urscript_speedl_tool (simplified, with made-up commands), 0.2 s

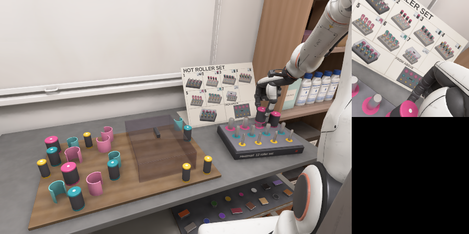R 394 409 841, 0 100 -1, -22 1 98, 23, tips 21 35 176, 21 95 178, 10 64 89, -15 61 79, -31 59 72. Base. Camera 540, 1 47 88, 100 -2 0

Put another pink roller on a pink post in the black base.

speedl(in_tool([0.001, 0.002, 0.087, 0.00, 0.00, 0.00]), a=5)
rq_move(240)
set_thumb([0.000, 0.000, 0.000])
set_index([0.000, 0.000, 0.000])
set_middle([0.000, 0.000, 0.000])
set_ring([0.000, 0.000, 0.000])
set_little([0.000, 0.000, 0.000])
set_base([0.000, 0.000, 0.00])
